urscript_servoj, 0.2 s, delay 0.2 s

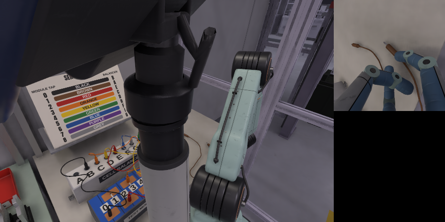R joints 75 39 131 -64 -46 -165, 219 -413 46, 65 -25 -72, -67 27 -70, 29, tips 0 29 103, 17 9 146, -17 9 147. Torso joints 279. Base. Camera -131 301 742, 60 -59 -54, -69 -73 3
servoj([1.3169, 0.6785, 2.2905, -1.1180, -0.8111, -2.8749])
rq_move(203)
set_thumb([0.000, 0.029, 0.103])
set_index([0.017, 0.009, 0.146])
set_middle([-0.017, 0.009, 0.147])
set_torso([0.279])
set_base([0.000, 0.000, 0.0000])

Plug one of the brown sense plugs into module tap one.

servoj([1.2632, 0.7559, 2.2246, -1.0506, -0.8093, -2.8946])
rq_move(204)
set_index([0.016, 0.009, 0.146])
set_middle([-0.017, 0.009, 0.146])
